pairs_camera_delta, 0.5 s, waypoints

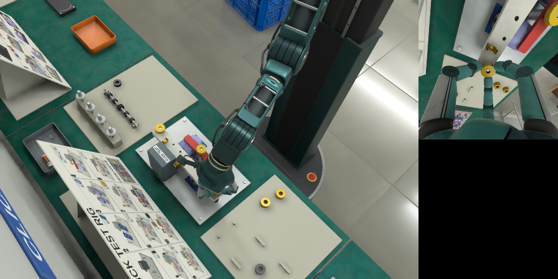R 21 133 1030, 5 45 89, 78 -58 25, 27, tips 0 -22 153, 19 11 153, -18 11 153. Base. Camera 1051, 3 -50 -86

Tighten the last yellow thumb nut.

position x=+1 y=+0 z=+1 rotation rx=-1.1 ry=+22.3 rz=+37.7 grip=-19 thumb thumb_x=+0 thumb_y=+17 thumb_z=-8 index index_x=-18 index_y=-10 index_z=-10 middle middle_x=+20 middle_y=-12 middle_z=-12 | base forward=+0 left=+0 turn_left=+0.0
